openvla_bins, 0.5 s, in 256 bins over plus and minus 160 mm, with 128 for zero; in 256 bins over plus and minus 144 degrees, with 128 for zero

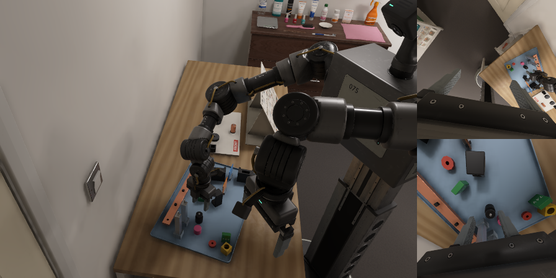R -32 256 1339, -4 75 66, 76 46 -47, 51. L 115 192 722, -5 75 66, -46 -60 65, 110. Base. Camera 1952, 5 -75 -66

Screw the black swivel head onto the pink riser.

129 144 129 128 126 126 118 128 128 128 128 128 128 255 128 128 128
